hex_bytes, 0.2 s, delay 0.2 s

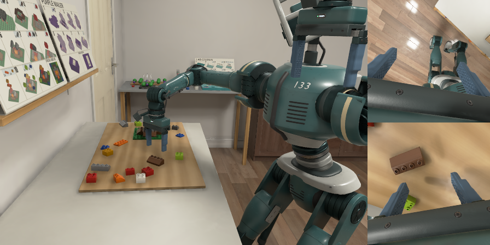R -99 443 1122, 0 100 0, -75 0 66, 77. L 265 73 572, 0 100 0, -46 0 89, 110. Base. Camera 1310, 1 29 96, 100 -3 0

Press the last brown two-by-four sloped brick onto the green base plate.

8607A88118057FE7A54BF800800800800800800000800800800
